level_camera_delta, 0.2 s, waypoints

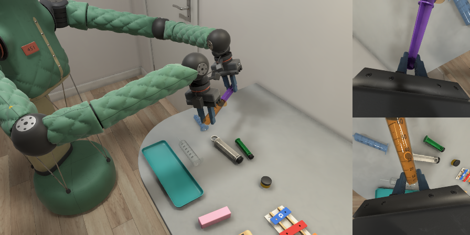R 82 590 693, 20 97 -13, 83 -24 -50, 28. L 200 590 885, 29 94 -18, -80 34 50, 18. Camera 715, -3 64 77, 100 5 0

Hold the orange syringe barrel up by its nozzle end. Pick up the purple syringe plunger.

R501499504500501500472 L501500500499501501482
